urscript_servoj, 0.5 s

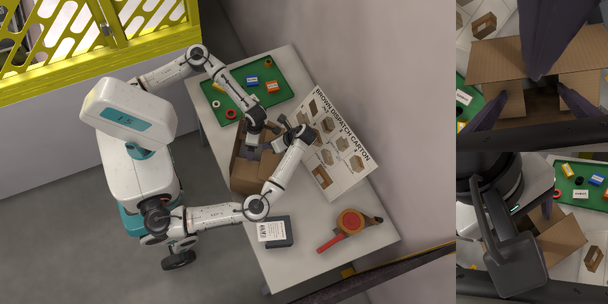R joints 92 15 -83 54 -63 98 -61, 511 -35 253, -34 36 -87, 93 30 -23, 0. L joints 104 10 -102 83 105 -82 40, 470 5 202, 0 0 -100, -50 -86 0, 113. Torso joints 384. Base. Camera 180 -571 1664, 12 37 -92, 94 -33 -1
servoj([1.5996, 0.2543, -1.4401, 0.9369, -1.1081, 1.7160, -1.0725]) # right
rq_move(255) # right
servoj([1.8065, 0.1831, -1.7887, 1.4478, 1.8240, -1.4324, 0.6946]) # left
rq_move(31) # left
set_torso([0.384])
set_base([0.000, 0.000, 0.0000])

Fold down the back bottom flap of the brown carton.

servoj([1.4634, 0.3596, -1.3891, 0.9833, -1.0746, 1.6035, -1.1807]) # right
servoj([1.8033, 0.1828, -1.7898, 1.4467, 1.8221, -1.4281, 0.6930]) # left
